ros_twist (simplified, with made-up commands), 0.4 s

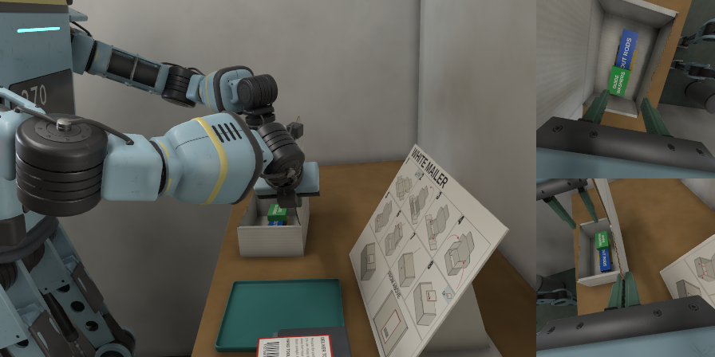R 560 -80 152, 14 71 -69, 99 -16 3, 2. L 503 128 130, 2 -2 -100, -99 12 -2, 55. Base. Camera 533 -913 497, -3 94 -33, 100 0 -9

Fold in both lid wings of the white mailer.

right_twist: {linear: {x: 0.000, y: 0.000, z: 0.000}, angular: {x: 0.00, y: 0.00, z: 0.00}}
right_gripper: {position: 0.003}
left_twist: {linear: {x: 0.030, y: 0.179, z: 0.080}, angular: {x: -0.26, y: -0.05, z: 0.19}}
left_gripper: {position: 0.051}
cmd_vel: {linear: {x: 0.000, y: 0.000}, angular: {z: 0.000}}
